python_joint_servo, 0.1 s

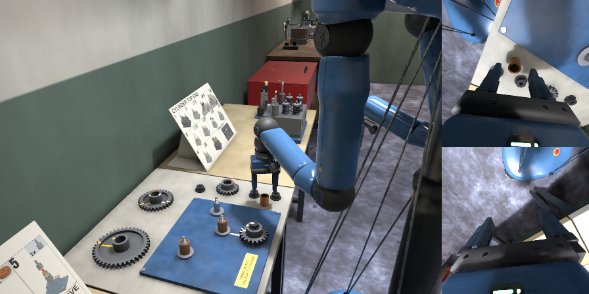R joints 0 -29 137 0 -109 0, 251 -215 108, 0 0 -100, 0 100 0, 94. L joints -16 -11 117 -1 -106 -24, 353 139 65, 0 1 -100, 64 77 1, 58. Torso joints 756. Base. Camera -303 866 697, 70 -57 -43, -65 -76 -4
right.servo_j([-0.007, -0.501, 2.400, 0.000, -1.898, 0.007])
right.gripper.move(0.094)
left.servo_j([-0.281, -0.186, 2.037, -0.009, -1.857, -0.413])
left.gripper.move(0.058)
torso.move(0.756)
base.move(0.000, 0.000, 0.000)

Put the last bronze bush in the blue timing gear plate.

left.servo_j([-0.285, -0.184, 2.029, -0.001, -1.849, -0.409])
